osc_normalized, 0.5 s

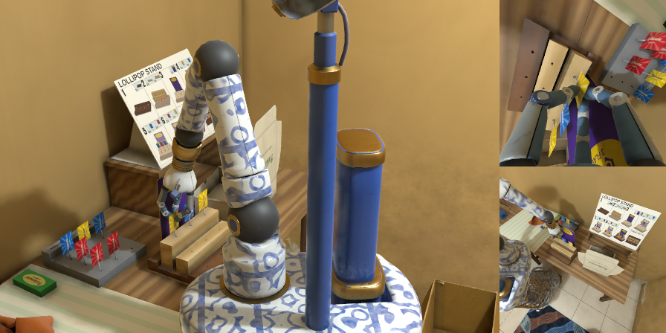R 277 -330 168, 22 -5 -98, 78 -59 20, 6, tips 0 -15 146, 7 5 145, -8 6 145. Base. Camera 152 1219 1038, -5 -90 -43, -100 6 0

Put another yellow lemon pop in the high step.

[-0.027, -0.029, -0.006, 0.114, -0.079, -0.054, 1.00, 0.000, 0.000, 0.000, 0.007, -0.007, 0.006, -0.007, -0.007, 0.004, 0.000, 0.000, 0.000]
